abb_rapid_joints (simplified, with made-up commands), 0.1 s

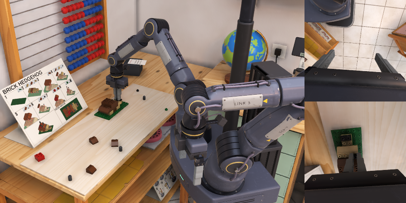R joints 66 35 9 79 -20 50 -95, 297 -644 80, 0 0 -100, -72 69 0, 8. L joints -14 -22 -5 121 -22 85 13, 241 269 338, 0 0 -100, 0 100 0, 110. Torso joints 535. Base. Camera 564 1016 1021, -23 -83 -50, -97 26 1
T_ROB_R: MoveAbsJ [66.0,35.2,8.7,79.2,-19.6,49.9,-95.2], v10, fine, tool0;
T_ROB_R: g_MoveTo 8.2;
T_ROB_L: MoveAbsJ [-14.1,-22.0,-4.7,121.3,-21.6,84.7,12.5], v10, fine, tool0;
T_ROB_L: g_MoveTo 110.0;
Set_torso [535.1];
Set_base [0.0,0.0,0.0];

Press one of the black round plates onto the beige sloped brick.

T_ROB_R: MoveAbsJ [65.9,35.5,8.6,79.5,-19.8,49.4,-94.9], v30, fine, tool0;
T_ROB_R: g_MoveTo 0.3;
